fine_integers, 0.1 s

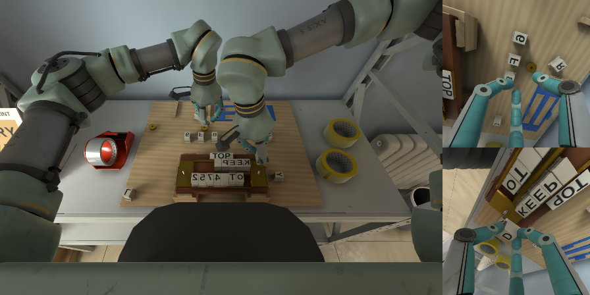R 372 -98 1032, -2 -26 -97, 98 18 -7, 18, tips 0 -32 146, 8 6 147, -7 5 147. L 525 43 993, 0 0 -100, 70 72 -1, 29, tips 0 40 148, 12 -6 147, -12 -7 147. Base. Head 0 54. Camera 100 0 1423, 58 0 -81, 0 -100 0
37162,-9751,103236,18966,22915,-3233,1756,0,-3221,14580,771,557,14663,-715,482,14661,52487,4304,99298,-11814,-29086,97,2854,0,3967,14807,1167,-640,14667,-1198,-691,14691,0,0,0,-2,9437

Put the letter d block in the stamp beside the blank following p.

37165,-2296,104713,20393,21913,-3290,253,0,-2563,14364,333,-33,14321,-312,163,14413,58680,6893,97735,-9036,-30027,-19,2884,0,4076,14766,1130,-639,14664,-1223,-693,14690,-3,8,5,8,9434
